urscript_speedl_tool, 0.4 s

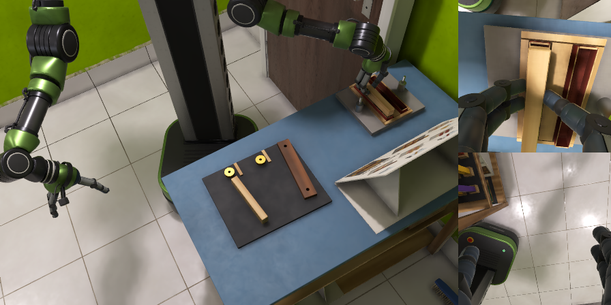R -533 987 542, 0 100 -2, -92 -1 -40, 126, tips 0 -75 146, 12 74 147, -12 74 147. L 347 1050 939, -3 100 -4, 89 4 45, 15, tips 0 16 145, 12 -16 147, -12 -16 147. Base. Camera 1122, -9 82 56, 99 11 0

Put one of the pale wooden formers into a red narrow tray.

speedl(in_tool([0.000, 0.000, 0.000, 0.00, 0.00, 0.00]), a=5) # right
rq_move(0) # right
set_thumb([0.000, 0.000, 0.000]) # right
set_index([0.000, 0.000, 0.000]) # right
set_middle([0.000, 0.000, 0.000]) # right
speedl(in_tool([0.000, 0.003, 0.022, 0.00, 0.00, 0.00]), a=5) # left
rq_move(254) # left
set_thumb([0.000, 0.000, 0.000]) # left
set_index([0.000, 0.000, 0.000]) # left
set_middle([0.000, 0.000, 0.000]) # left
set_base([0.000, 0.000, 0.000])
